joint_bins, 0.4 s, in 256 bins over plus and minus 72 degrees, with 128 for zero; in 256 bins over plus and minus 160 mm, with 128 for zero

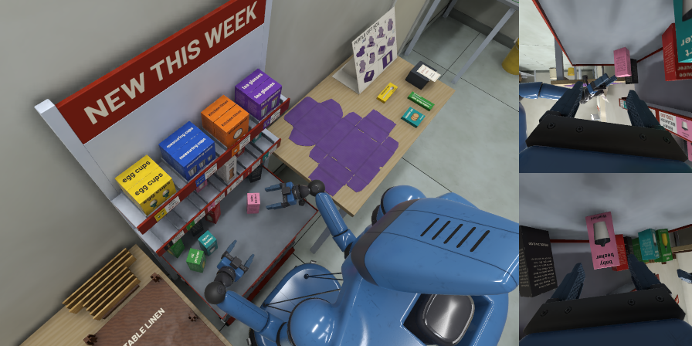R joints 18 -9 115 56 -75 -62, 504 -168 794, 64 63 -44, -70 71 0, 79. L joints 16 -6 125 66 -104 -79, 415 104 857, 22 -86 -46, 96 13 23, 79. Torso joints 538. Base. Camera 191 387 2160, 28 -40 -87, -74 -67 7

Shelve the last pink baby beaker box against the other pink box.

123 131 122 127 133 128 213 128 128 128 128 128 128 213 128 128 128 128
